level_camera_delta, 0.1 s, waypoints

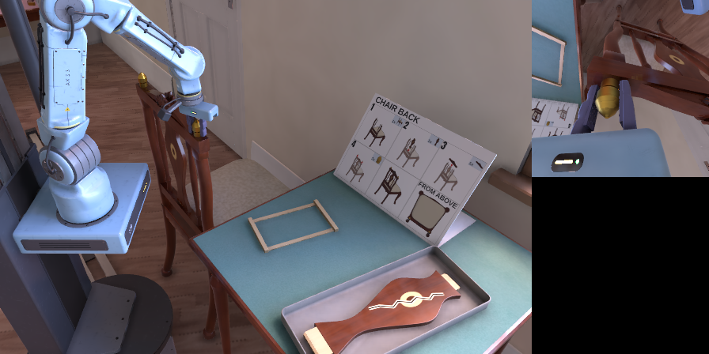R -208 665 1057, -1 100 -1, -89 -1 46, 28. Base. Camera 1645, 0 62 78, 100 0 0

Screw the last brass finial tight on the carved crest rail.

R503500504499528500472 B500500500
